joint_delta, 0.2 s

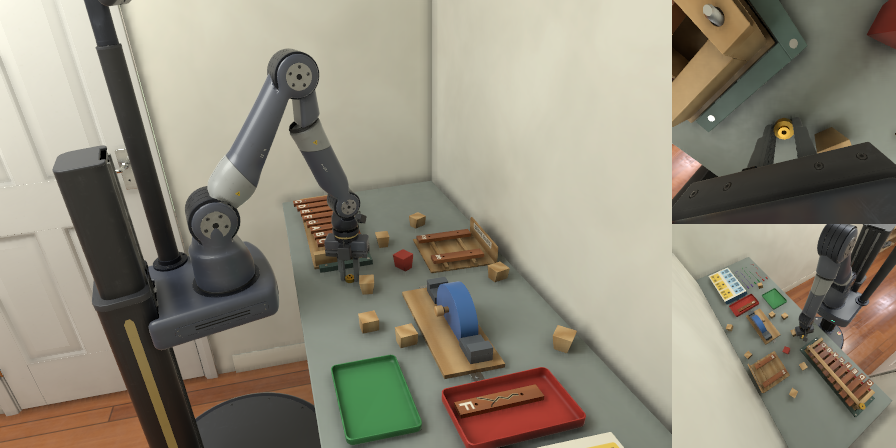R joints 2 44 116 0 21 -57, 380 -11 14, 0 0 -100, 82 -58 0, 26. Torso joints 525. Base. Camera -17 -1040 737, 30 84 -45, 92 -38 -9

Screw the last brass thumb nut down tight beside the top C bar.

R499493501499506502494 B500500500
